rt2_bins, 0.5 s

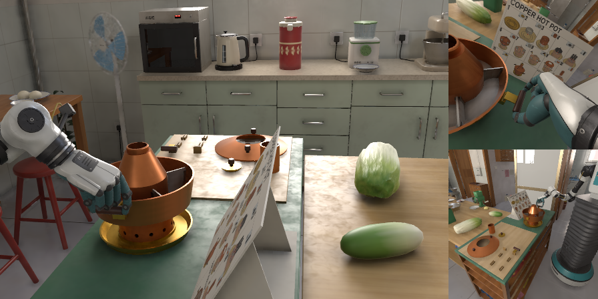R 405 -374 157, 17 14 -98, 62 -78 0, 34, tips 15 13 124, 15 78 125, 7 45 63, -10 43 56, -22 41 51. Base. Camera 89 -1122 567, 59 72 -36, 76 -65 -4

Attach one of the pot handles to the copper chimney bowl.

0 128 128 122 128 128 128 206 128 128 128 128 128 128 128 128 128 128 128 128 128 128 128 128 128 128
